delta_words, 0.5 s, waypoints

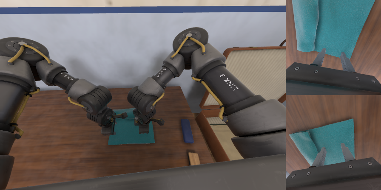R -1 545 228, -3 99 12, 5 12 -99, 48. L -166 545 221, 2 99 12, 5 12 -99, 48. Base. Head -6 49. Camera 731, 0 75 66, 100 0 0

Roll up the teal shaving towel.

R right 3 down 19 near 47 tipnear 7 cw 1 tipright 2 close 4 L down 20 near 45 tipnear 7 cw 1 tipleft 1 close 4
